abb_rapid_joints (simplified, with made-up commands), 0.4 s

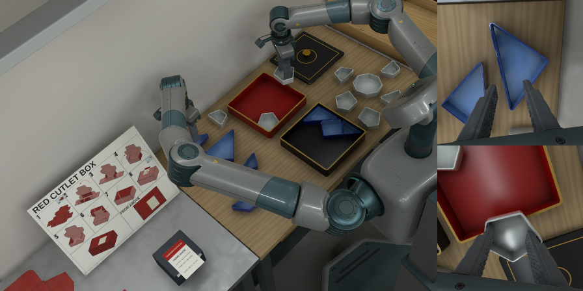R joints 101 16 -101 69 -76 87 -18, 718 -76 979, -1 0 -100, 94 -34 -1, 51. L joints 108 40 -115 73 -72 81 -45, 716 356 970, -1 -1 -100, 96 28 -1, 42. Torso joints 663. Base. Camera -387 722 2419, 55 -23 -80, -56 -81 -15
T_ROB_R: MoveAbsJ [101.4,15.6,-101.2,69.4,-76.5,86.8,-18.0], v10, fine, tool0;
T_ROB_R: g_MoveTo 50.7;
T_ROB_L: MoveAbsJ [108.2,39.9,-115.5,73.2,-71.8,81.4,-45.3], v10, fine, tool0;
T_ROB_L: g_MoveTo 42.1;
Set_torso [663.1];
Set_base [0.0,0.0,0.0];

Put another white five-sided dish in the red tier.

T_ROB_R: MoveAbsJ [98.0,2.3,-101.7,46.9,-76.5,87.1,-13.1], v300, fine, tool0;
T_ROB_R: g_MoveTo 53.4;
T_ROB_L: MoveAbsJ [105.5,39.5,-115.7,67.4,-72.8,80.1,-46.7], v150, fine, tool0;
